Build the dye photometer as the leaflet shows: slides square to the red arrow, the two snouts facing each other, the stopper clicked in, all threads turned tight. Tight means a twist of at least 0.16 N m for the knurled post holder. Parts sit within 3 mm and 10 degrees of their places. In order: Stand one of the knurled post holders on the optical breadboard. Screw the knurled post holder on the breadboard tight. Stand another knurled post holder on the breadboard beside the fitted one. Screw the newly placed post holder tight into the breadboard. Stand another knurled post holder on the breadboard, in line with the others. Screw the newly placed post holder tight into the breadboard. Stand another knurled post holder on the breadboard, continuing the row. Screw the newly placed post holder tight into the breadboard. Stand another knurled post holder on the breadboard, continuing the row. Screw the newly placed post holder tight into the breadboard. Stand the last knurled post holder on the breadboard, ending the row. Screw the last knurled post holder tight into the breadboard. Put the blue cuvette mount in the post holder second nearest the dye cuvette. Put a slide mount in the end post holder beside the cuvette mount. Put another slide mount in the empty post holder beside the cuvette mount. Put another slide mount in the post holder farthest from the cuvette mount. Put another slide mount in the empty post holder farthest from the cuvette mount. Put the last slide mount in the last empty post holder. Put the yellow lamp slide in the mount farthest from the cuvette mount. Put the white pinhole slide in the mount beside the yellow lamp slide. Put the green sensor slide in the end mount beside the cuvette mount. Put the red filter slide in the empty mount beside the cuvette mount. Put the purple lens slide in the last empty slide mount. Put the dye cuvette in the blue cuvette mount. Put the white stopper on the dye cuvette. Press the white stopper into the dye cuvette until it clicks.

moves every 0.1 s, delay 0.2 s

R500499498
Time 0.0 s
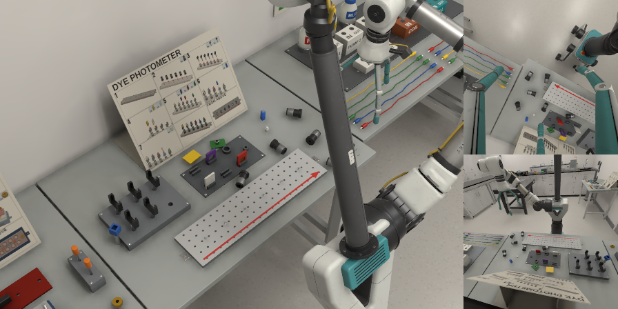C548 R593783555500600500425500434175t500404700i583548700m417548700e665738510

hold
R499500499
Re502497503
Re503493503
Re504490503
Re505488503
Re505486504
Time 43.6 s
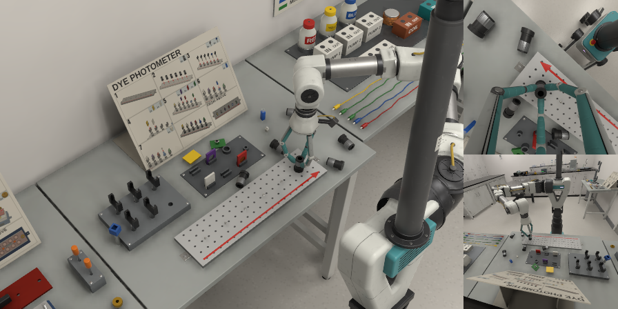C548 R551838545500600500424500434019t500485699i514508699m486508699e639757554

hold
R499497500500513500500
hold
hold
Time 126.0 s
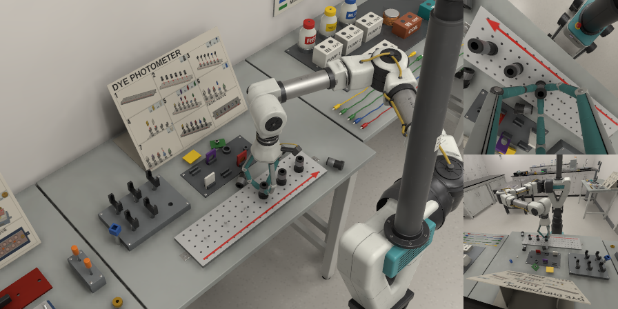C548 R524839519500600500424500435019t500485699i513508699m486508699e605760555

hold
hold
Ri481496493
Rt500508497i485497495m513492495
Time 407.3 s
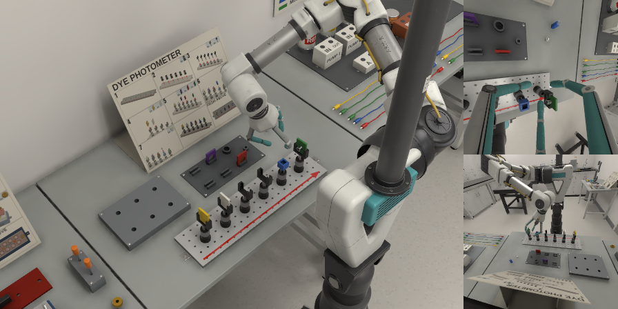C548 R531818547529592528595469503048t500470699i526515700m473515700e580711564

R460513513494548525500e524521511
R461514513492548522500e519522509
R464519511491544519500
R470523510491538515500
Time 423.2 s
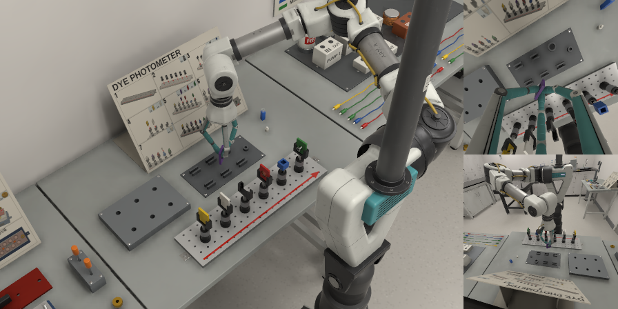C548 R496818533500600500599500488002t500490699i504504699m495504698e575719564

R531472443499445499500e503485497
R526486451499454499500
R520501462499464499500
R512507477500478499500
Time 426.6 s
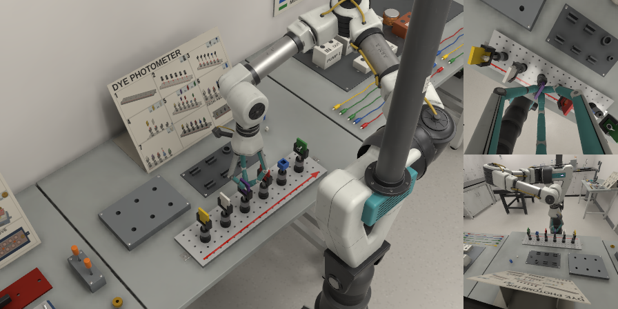C548 R510819507499600496574503568006t500488699i506506699m494506699e576721565

Rt500490500i511505500m490505500
Rt500493500i510504500m491504500
Rm494502501
hold
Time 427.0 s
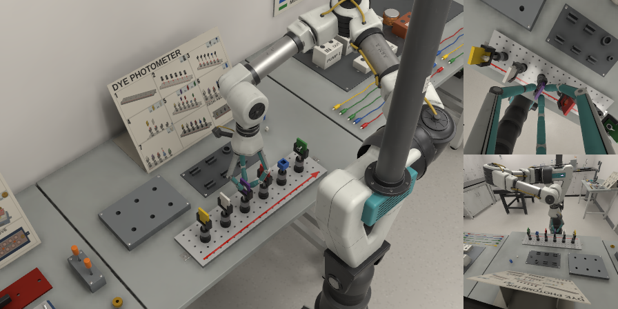C548 R510819507499600496574503568026t500479699i516510699m484510699e576721565

hold
R500497498
R500483498
R500469501500501500500
R502461513500507500500e521479502
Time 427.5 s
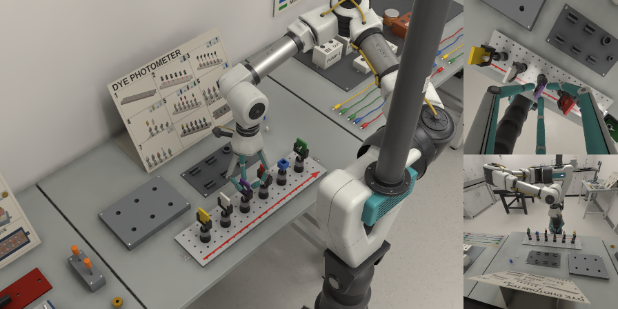C548 R510819507499600496574503568030t500479699i518511699m482511700e576721565

R505465528500515499500
R508482545500525499500
R510499558500532498500
R511512565501536498500
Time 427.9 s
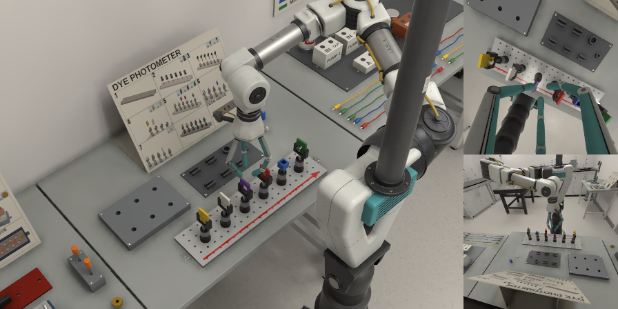C548 R511808514499600496582503558030t500479699i518511699m482511700e583715566

R511517568501537498500
R511519568501538498500
R511520568501538499500e533512506
R512520569501538499500e528510504
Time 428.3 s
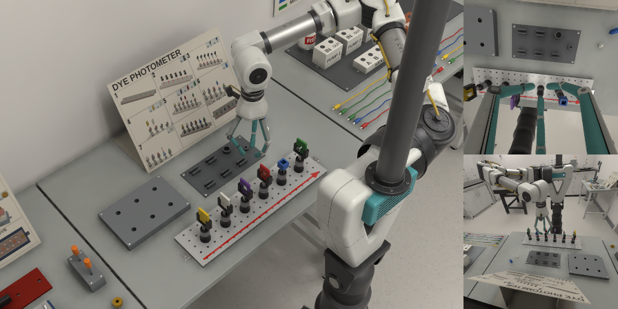C548 R514813536499600497598501522030t500479699i518511699m482511700e595719569

R512520569502538499500
R512520569502538499500
R511519569502538499500
R512520569501538499500
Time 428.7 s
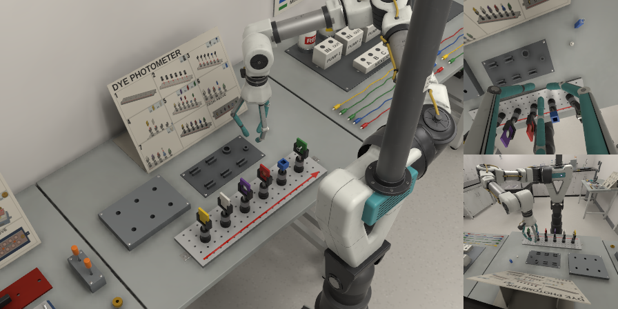C548 R518819558499600497598500480030t500479699i518511699m482511700e603722570

R511519569501538499500
R512519569502538499500
R512519569502538499500
R512519569502538499500
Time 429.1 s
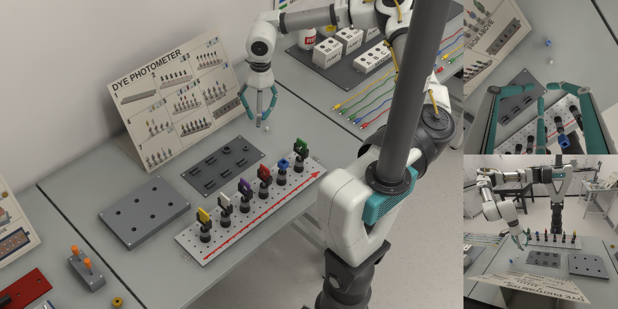C548 R521826580500600498581499442030t500479699i518511699m482511700e606727571

R511519565502536499500
R508513547502526500500
R505507526502515500500
R502501509
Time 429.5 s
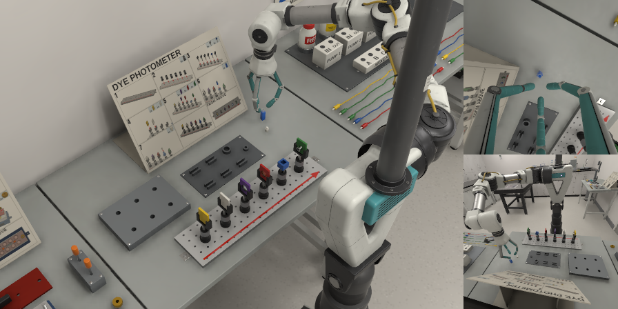C548 R525832601500600499553499415030t500479699i518511699m482511700e604732571

hold
hold
hold
R500508499500502500500m501499500e496503500
R500518499500503500500t500504499i495497499m506496498
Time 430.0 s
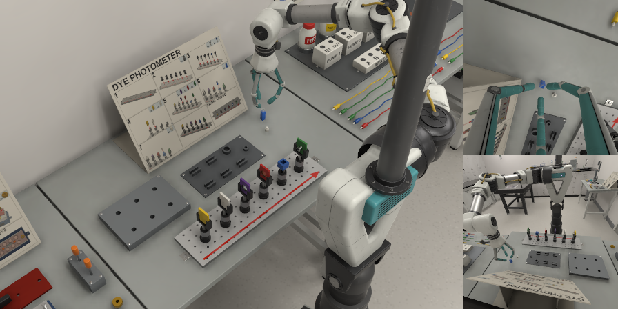C548 R525833604500600500549500413030t500479699i518511699m482511700e604732571

R500524499500503500500t500501500i500499500m500499500
R499524499m499501500
R500521499i502501501m497502501
R500518498
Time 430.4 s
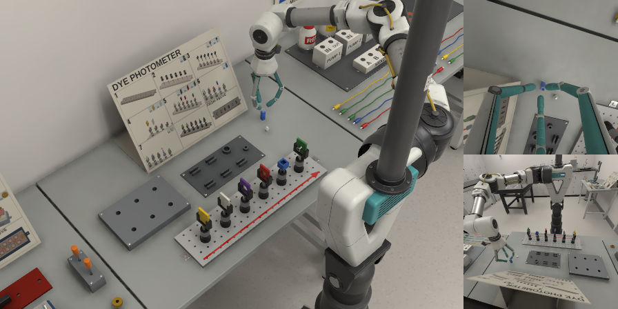C548 R525838604500600500546500411025t500481699i516509699m484509699e602735571

R500511498
R500506498
R500501499
hold
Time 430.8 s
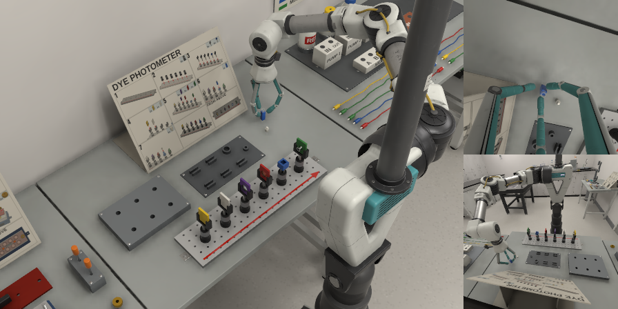C548 R525844604500600499546499411028t500480699i518510700m483510699e601737571

hold
Ri497499501m503498501
Ri494497499m506497499
Ri493496498m506496498
Ri493496498m507496498
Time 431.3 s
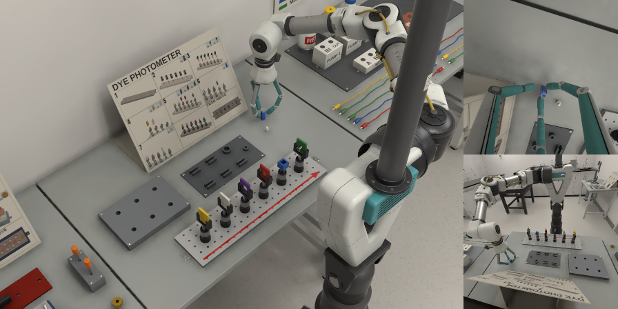C548 R525844604500600500546500411026t500480699i516510700m484509700e601737571

Ri494497499m506497499
Ri494497498m506498499
hold
Ri494498498
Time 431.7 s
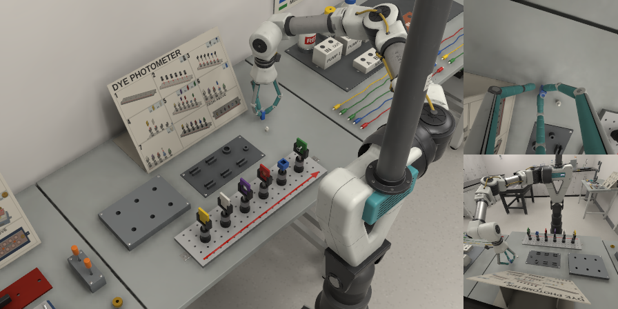C548 R525844604500600500546500411017t500480699i511506699m489505699e601737571

hold
Ri495500499m506499498
hold
hold
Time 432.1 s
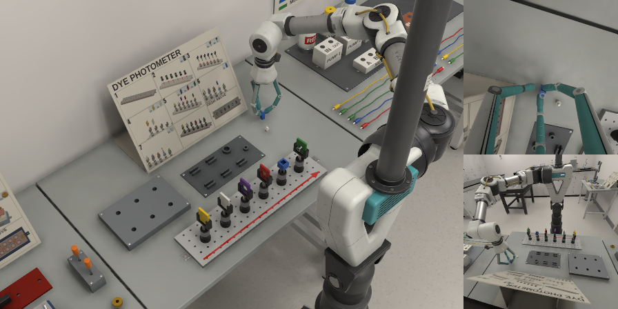C548 R525844604500600500546500411017t500480699i511505698m489505699e601737571

R501485492
R502473483500499500500
R504466466501497500500
R507468450500494500500
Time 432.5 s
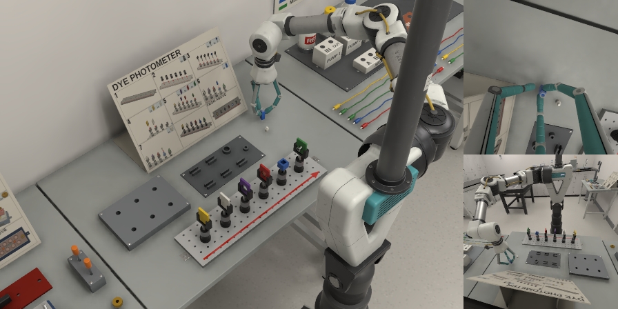C548 R525843603500600500546500411017t500480699i511505699m489505699e603735571

R508471438500493500500
R509473433500492500500e525479497
R509473431500492501500
R510473431500492500500
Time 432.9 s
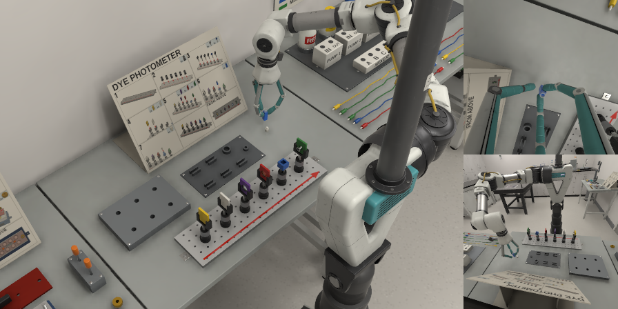C548 R527833589499600500551501414017t500480699i511505699m489505699e611728571

R510474431500493500500
R509474431500492500500
R509474431500492500500e509486497
R509473432500492500500e505485497
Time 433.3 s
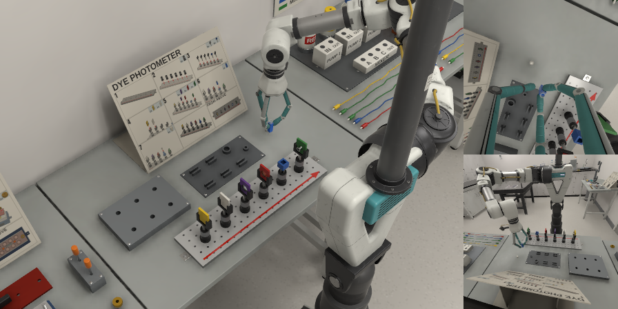C548 R530825568498600501558502419017t500480699i511505699m489505699e616723570

R510474431499492500500e499483496
R509475432499492500500
R509480437500493500500
R508486445500494500500
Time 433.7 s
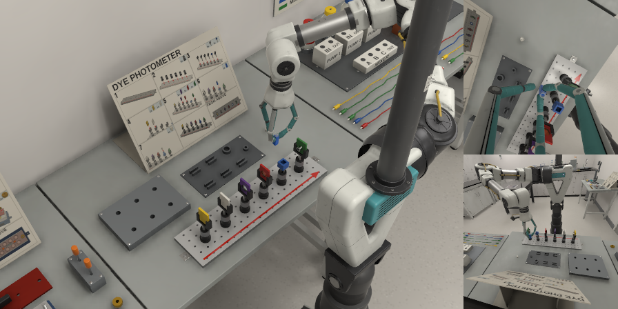C548 R533817546498600502565503424017t500480699i511505699m489505699e615717569

R506492462
R503496478
hold
hold
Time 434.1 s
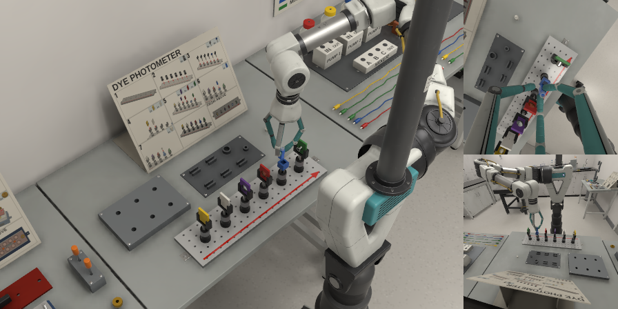C548 R535813530497600502569503428017t500480699i511505699m489505699e612714568

hold
hold
R500501499505500499500
R501504499510500498500
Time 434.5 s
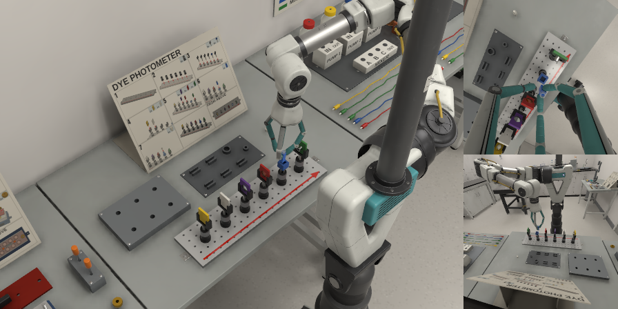C548 R536813529497600501570503428017t500480699i511505699m489505699e612714569

R501506498515500497500
R501507498517501497500
R501507498518501497500
R501507498517501498500
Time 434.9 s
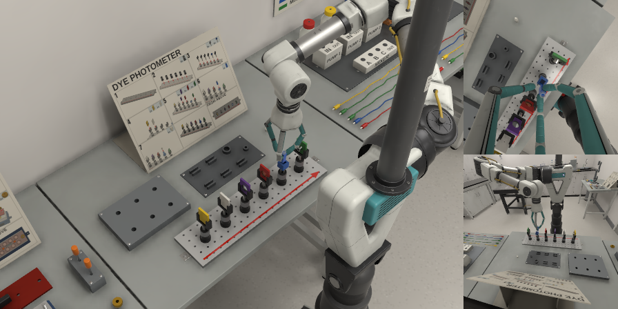C548 R536814530500599514570510429017t500480699i511505699m489505699e604711568

R501507498512501498500e470490494
R501506498e482496496
R501505499
hold
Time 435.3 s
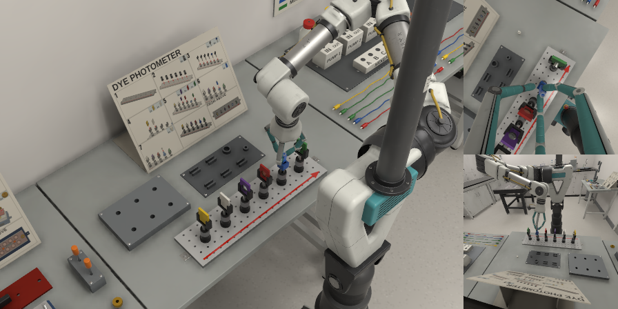C548 R537817531502596528569519430017t500480699i511505699m489505699e592708566

R500502498501500500500
R500501496
R500500495500500500500
R500499496497500500500
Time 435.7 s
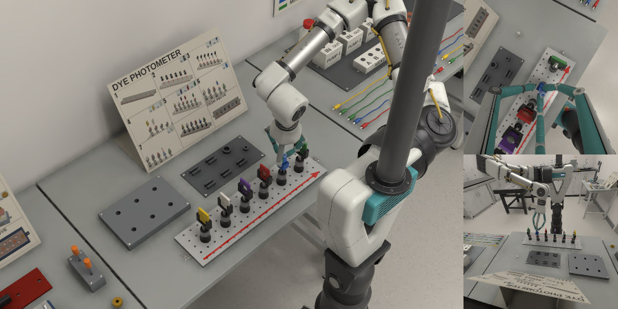C548 R537818531502596529569519430017t500480699i511505699m489505699e591708565

R500499500492500501500
R500500504487500501500
R500501508483500501500
R500501510480499501500
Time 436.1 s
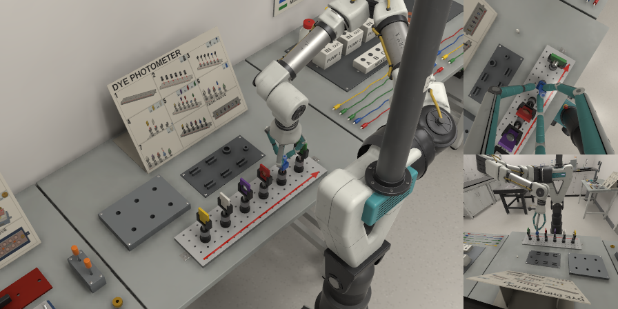C548 R537818530502597523569515429017t500480699i511505699m489505699e595710567

R500502510481499501500
R501502509484500501500
R500501506490500501500
hold
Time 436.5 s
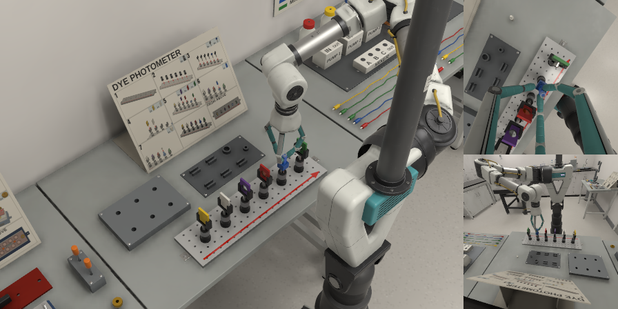C548 R537819532502600503569501428017t500480699i511505699m489505698e609716569

R499499499498500501500
hold
hold
hold
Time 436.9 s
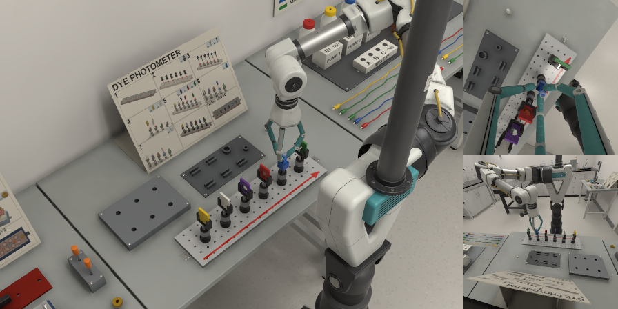C548 R537819533501600498569498428017t500480699i511505699m489505698e612718569

R500501499
R500504499
R500505499
R500505499
hold
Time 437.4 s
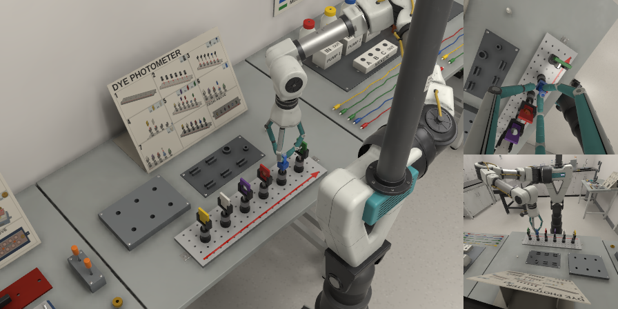C548 R537820533501600498569498428017t500480699i511505699m489505698e612719570

hold
hold
hold
Ri497500499m503500499
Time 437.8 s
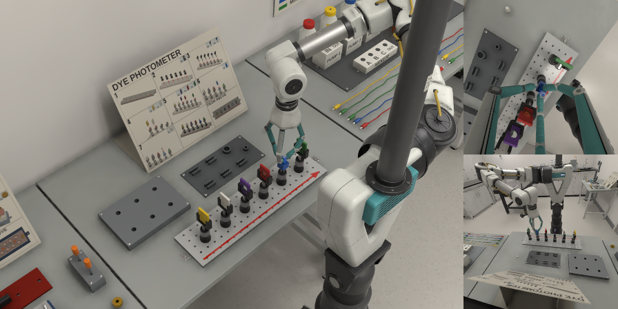C548 R537821533501600498569498428017t500480699i511505699m489505698e612719570

Ri500500501m500500501
Rt500499500i501501500m499501500
Rt500498500i501501500m499501500
Rt500497500i502501499m498501499
Rt500497500i503501500m498502500
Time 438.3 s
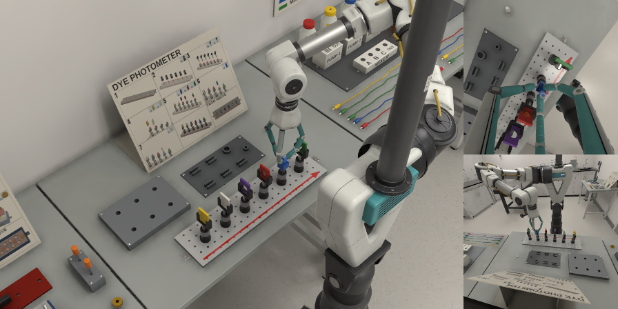C548 R537821533501600498569498428019t500479699i512506699m488505699e612719570

Ri504503500m496503500
Rt500501500i505504501m495504501
hold
Rm497503500
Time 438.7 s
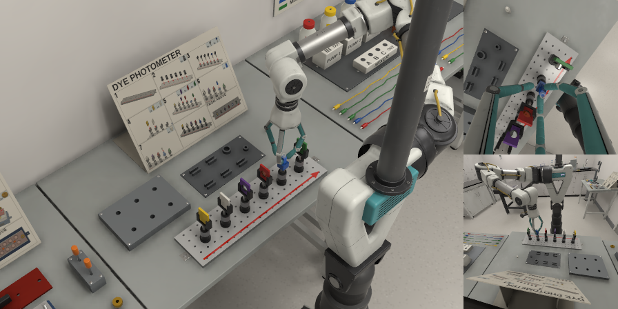C548 R537821533501600498569498428027t500476699i516508699m485508699e612719570

Ri501501500m498502500
Ri501501500
R500491498
R500477498
R500460499e513483495
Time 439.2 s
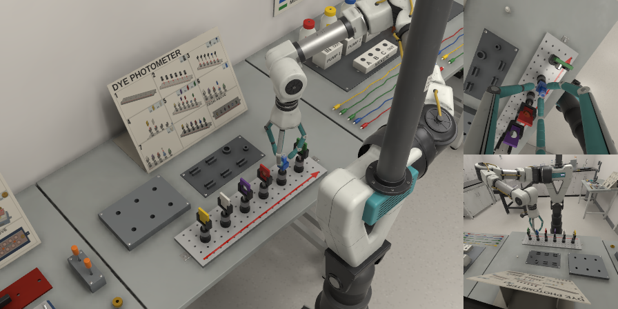C548 R537821533501600498569498428032t500478699i519511700m481511699e612719570

R500445500e517476493
R502448509504498505500
R506465524509495513500
R510490539513492521500
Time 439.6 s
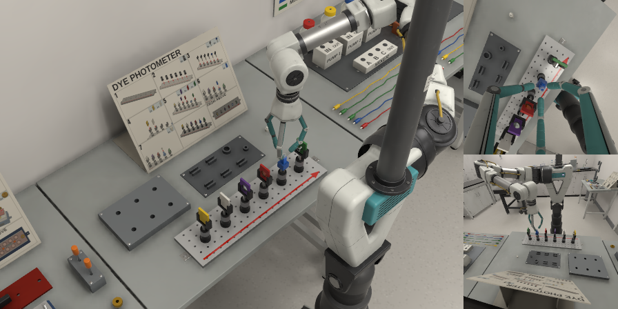C548 R537809533500600498569499428032t500478699i519511700m481511699e617712568

R513510549517491525500
R513522554519490527500
R513528555520491527500
R512530555521491527500
